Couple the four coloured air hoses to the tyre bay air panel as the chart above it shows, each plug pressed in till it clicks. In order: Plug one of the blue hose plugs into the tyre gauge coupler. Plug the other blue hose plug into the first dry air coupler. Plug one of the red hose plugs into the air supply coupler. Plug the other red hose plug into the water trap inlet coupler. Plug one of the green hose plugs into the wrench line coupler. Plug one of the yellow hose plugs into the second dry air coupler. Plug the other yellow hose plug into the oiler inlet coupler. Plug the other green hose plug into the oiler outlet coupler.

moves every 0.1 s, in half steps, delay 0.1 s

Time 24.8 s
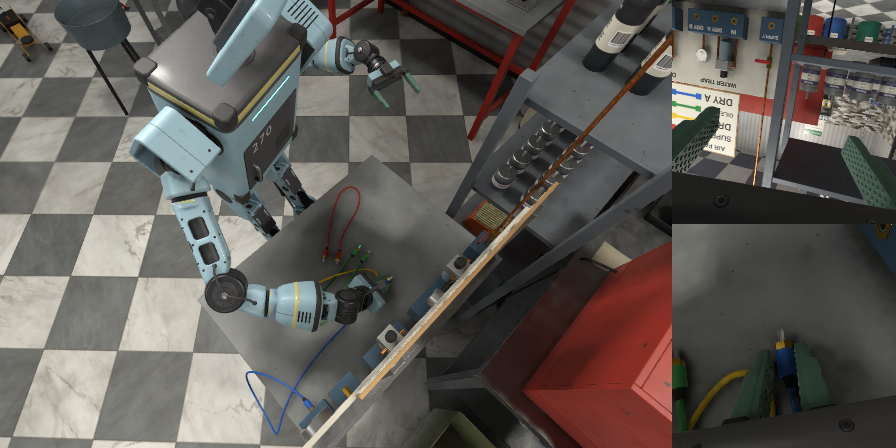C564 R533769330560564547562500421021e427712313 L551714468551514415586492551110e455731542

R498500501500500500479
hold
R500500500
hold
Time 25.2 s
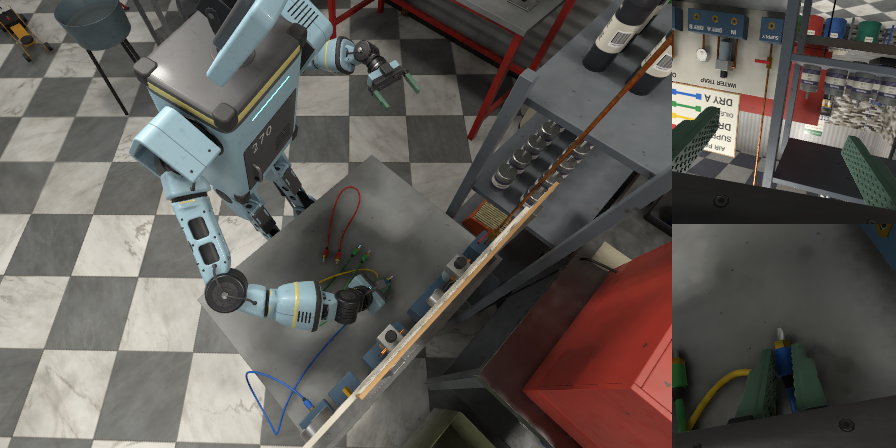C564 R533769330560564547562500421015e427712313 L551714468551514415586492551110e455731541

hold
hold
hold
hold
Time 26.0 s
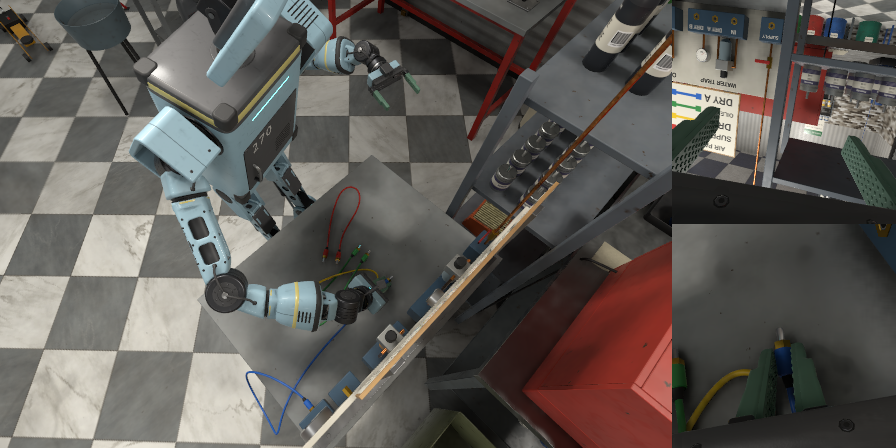C564 R533769330560564547562500421015e427712313 L551714468551514415586492551110e455731541

R500462500500502500500
R503458497499516502500
R505464496497530503500e482464474
R506466498497536503500
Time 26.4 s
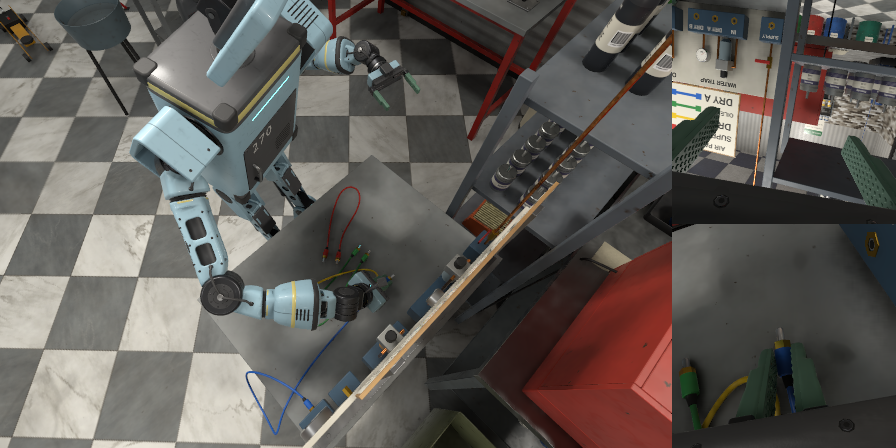C564 R534762330562565544557500418015e425709310 L551714468551514415586492551110e455731541

R506466500499536502500e487476483
R507468502499536504500e490496495
R509466504499538504500e497506503
R514468506499538502500
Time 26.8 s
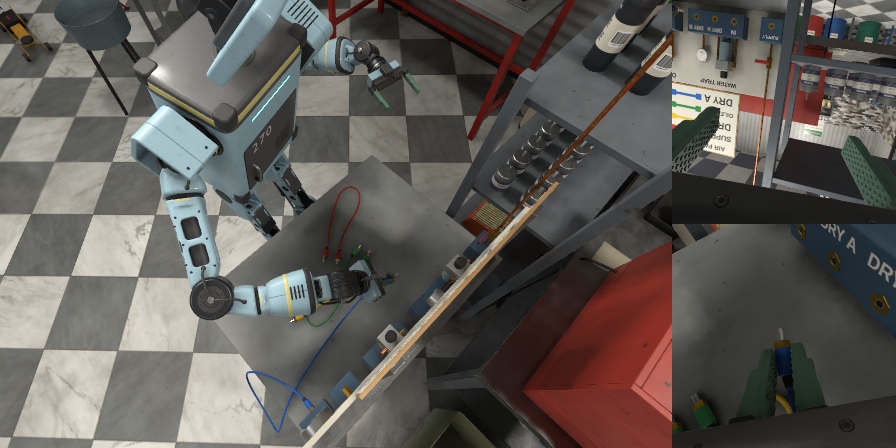C564 R535755330570567525534500406015e422703306 L551714468551514415586492551110e455731541

R516476512499538502500
R520484517499538504500
R522486519499540502500
R521492521501540502500
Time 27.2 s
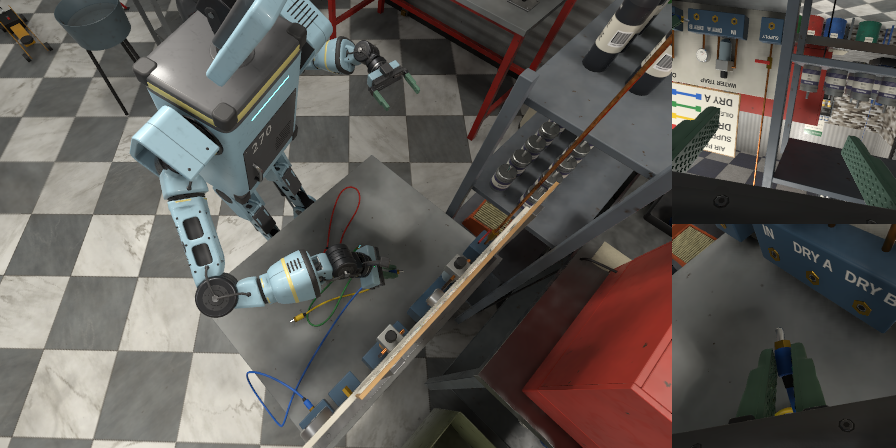C564 R539749333572569502502500400015e427709311 L551714468551514415586492551110e455731541

R519498522501538502500
R519504522499536504500
R519506522499538504500
R519510522501538504500
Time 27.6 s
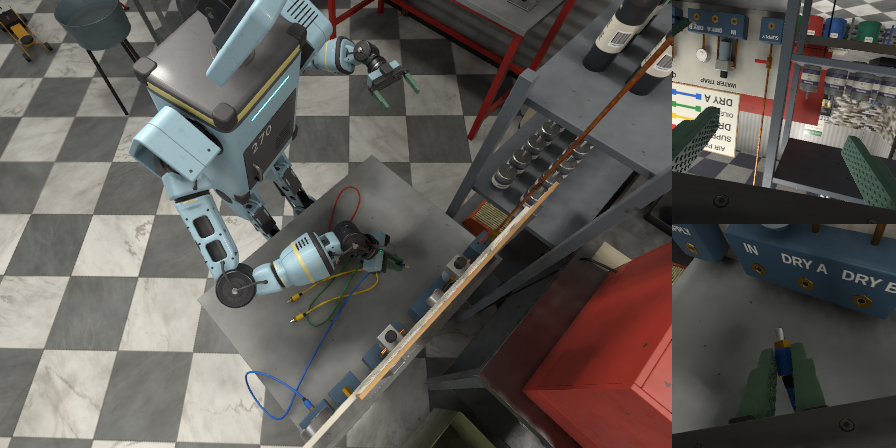C564 R543749338569570484477500403015e434714317 L551714468551514415586492551110e455731541

R520516519501536504500e551516546
R523518508501536504500e551510546
R525518499501538502500e549508548
R524518489501538502500
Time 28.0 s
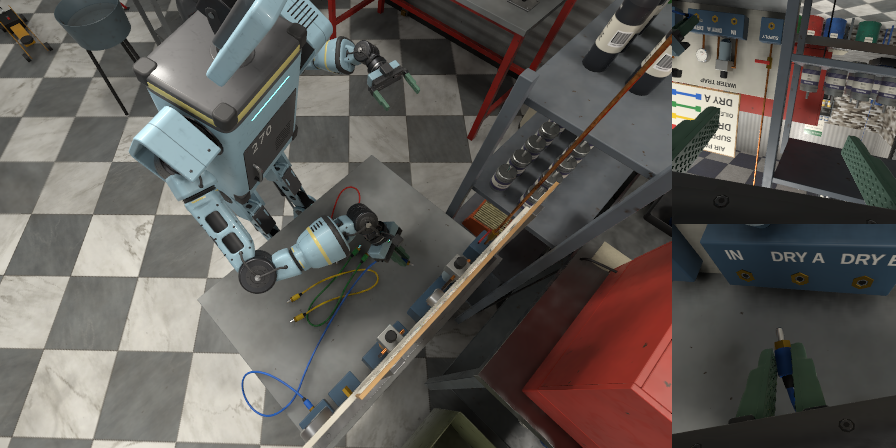C564 R548753341558573464448500415015e447719330 L551714468551514415586492551110e455731541

R524518483503534503500
R523516479502528501500
R521516479501520502500
R521516479501510502500
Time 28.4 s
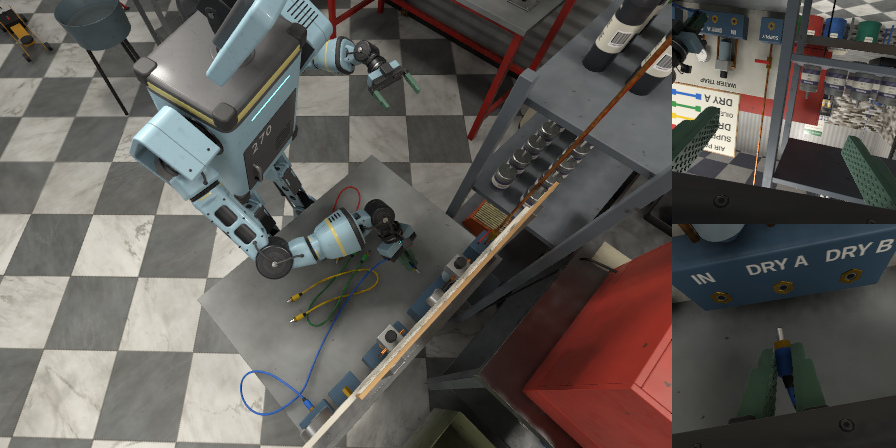C564 R553757337547574452429500430015e455718338 L551714468551514415586492551110e455731541

R520512482500504500500
R511506488
hold
hold
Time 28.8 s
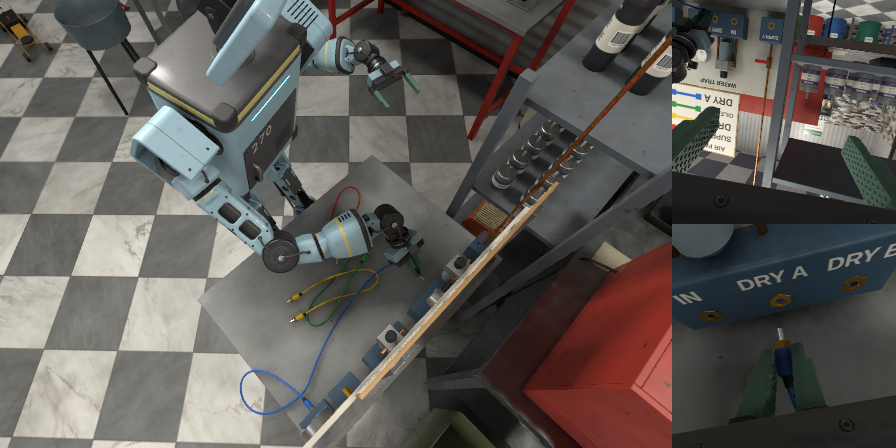C564 R556759334545574451427500432015e457717340 L551714468551514415586492551110e455731541

R500500500
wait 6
R502498493
R506496484
R506496479
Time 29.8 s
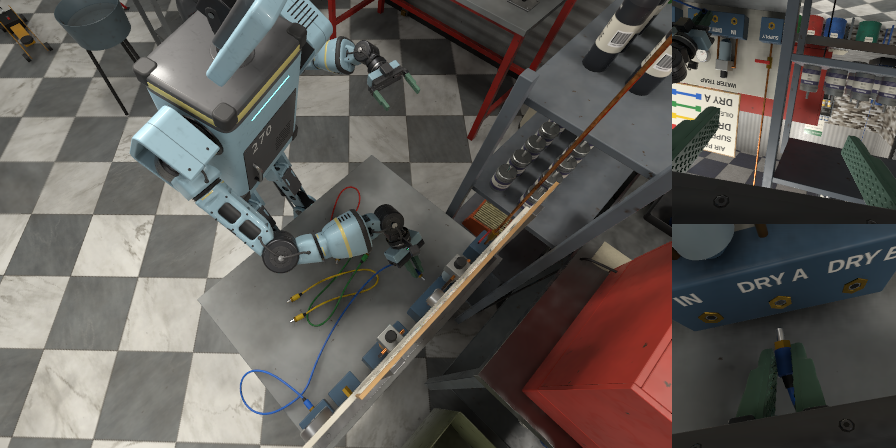C564 R557759333545574451427500432015e458717339 L551714468551514415586492551110e455731541

R508498483
R509500487
R510500491
R508498491
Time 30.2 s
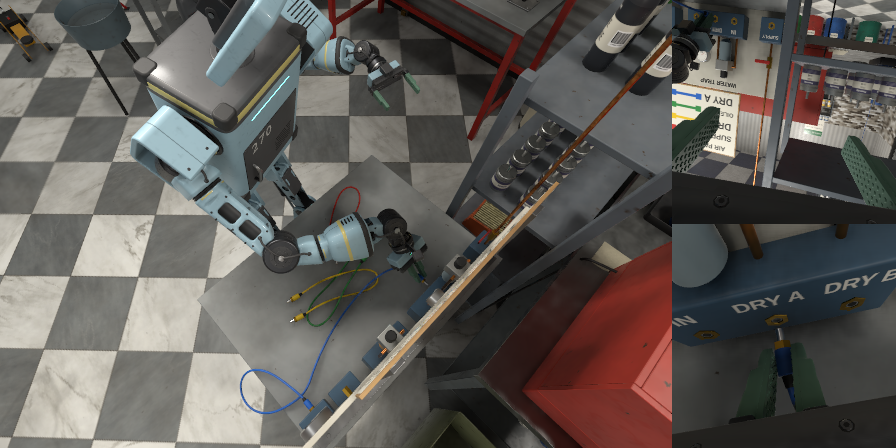C564 R558758329545574451427500432015e458716339 L551714468551514415586492551110e455731541

R508498491
R510500491
R511500488
R514502485
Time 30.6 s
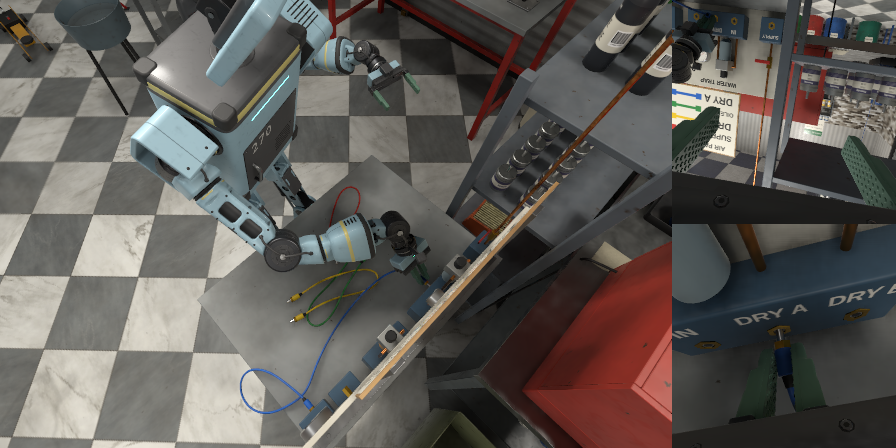C564 R560758327545575451427500432015e460714340 L551714468551514415586492551110e455731541

R516502483
R516502483
R519500478
hold
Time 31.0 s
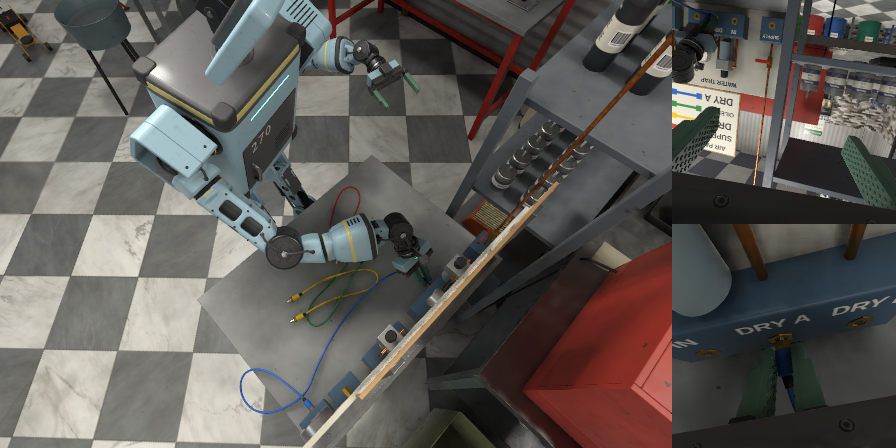C564 R561758326544575452426500432015e461713341 L550714468551514415586492551110e455731542

R513500486
hold
R513500486497500497500
hold
R506500492
R501500498
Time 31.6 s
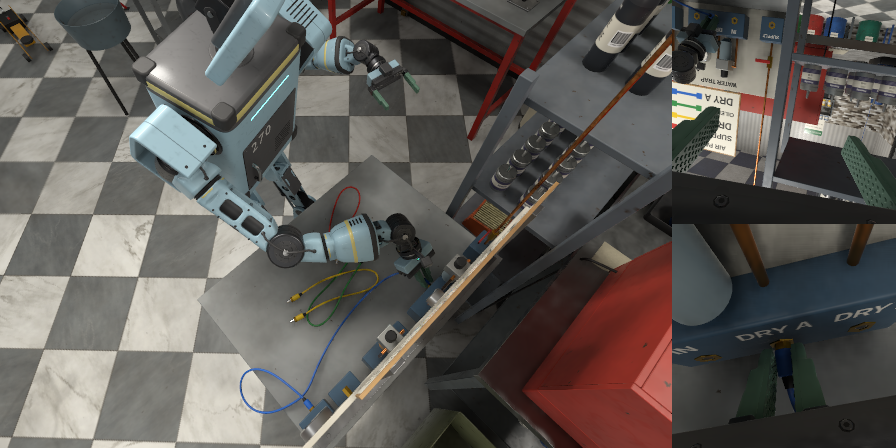C564 R562758326544576452426500432015e462713341 L550714468551514415586492551110e455731541

R498500501
R496500501
hold
hold
